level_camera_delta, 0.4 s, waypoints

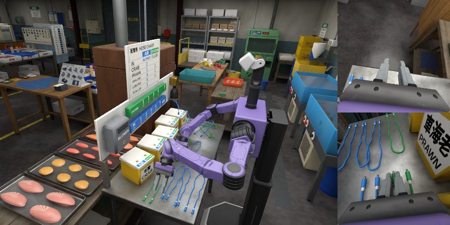R 85 910 1172, -30 64 -71, -92 0 39, 11. L -27 770 748, -24 77 -59, -93 0 37, 28. Base. Camera 929, 1 43 90, 100 -3 0

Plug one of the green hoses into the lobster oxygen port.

R583371503513499495489 L500500500 B500500500
